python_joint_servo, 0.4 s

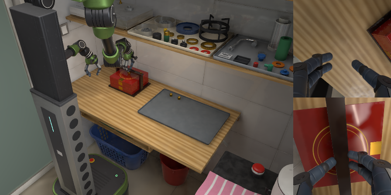R joints -31 23 63 -23 -56 -141, 588 44 152, -6 0 -100, -100 2 6, 22, tips 0 -20 145, 12 19 146, -12 19 146. L joints 7 -22 116 34 -71 121, 363 197 169, 0 0 -100, 67 -74 0, 38, tips 0 28 146, 12 -27 146, -12 -27 147. Torso joints 828. Base. Camera -796 -1097 1183, 66 47 -59, 57 -82 -1
right.servo_j([-0.536, 0.408, 1.094, -0.394, -0.975, -2.455])
right.gripper.move(0.022)
right.move_thumb(0.000, -0.020, 0.145)
right.move_index(0.012, 0.019, 0.146)
right.move_middle(-0.012, 0.019, 0.146)
left.servo_j([0.118, -0.388, 2.022, 0.585, -1.244, 2.106])
left.gripper.move(0.038)
left.move_thumb(0.000, 0.028, 0.146)
left.move_index(0.012, -0.027, 0.146)
left.move_middle(-0.012, -0.027, 0.147)
torso.move(0.828)
base.move(0.000, 0.000, 0.000)

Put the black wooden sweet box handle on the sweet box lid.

right.servo_j([-0.535, 0.411, 1.086, -0.395, -0.971, -2.453])
right.gripper.move(0.027)
right.move_thumb(0.000, -0.022, 0.145)
right.move_index(0.012, 0.022, 0.146)
right.move_middle(-0.012, 0.022, 0.146)
left.servo_j([0.117, -0.387, 2.022, 0.585, -1.244, 2.108])
left.gripper.move(0.037)
